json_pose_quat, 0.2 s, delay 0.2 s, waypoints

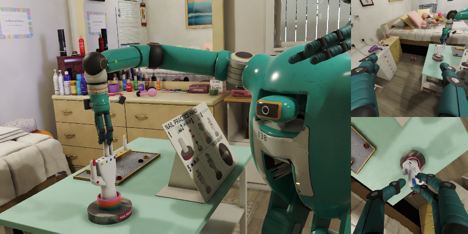R 519 -369 251, -3 -2 -100, 19 98 -3, 16, tips 0 -16 145, 12 23 147, -12 9 144. L 355 230 509, 73 -57 -37, -65 -74 -15, 126, tips 0 75 145, 12 -74 147, -12 -74 147. Base. Camera 969 648 564, -57 -79 -23, -80 59 -5
{"right": {"position": [0.519, -0.369, 0.251], "rotation": [0.012, -0.097, -0.995, 0.012], "gripper": 0.016, "thumb": [0.000, -0.016, 0.145], "index": [0.012, 0.023, 0.147], "middle": [-0.012, 0.009, 0.144]}, "left": {"position": [0.355, 0.230, 0.509], "rotation": [0.140, 0.758, -0.331, 0.545], "gripper": 0.126, "thumb": [0.000, 0.075, 0.145], "index": [0.012, -0.074, 0.147], "middle": [-0.012, -0.074, 0.147]}, "base": [0.000, 0.000, 0.000]}

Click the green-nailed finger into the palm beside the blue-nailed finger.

{"right": {"position": [0.497, -0.415, 0.311], "rotation": [-0.049, -0.090, -0.994, 0.044], "gripper": 0.022, "thumb": [0.000, -0.020, 0.145], "index": [0.012, 0.019, 0.146], "middle": [-0.012, 0.018, 0.146]}, "left": {"position": [0.356, 0.230, 0.509], "rotation": [0.141, 0.758, -0.332, 0.543]}, "base": [0.000, 0.000, 0.001]}
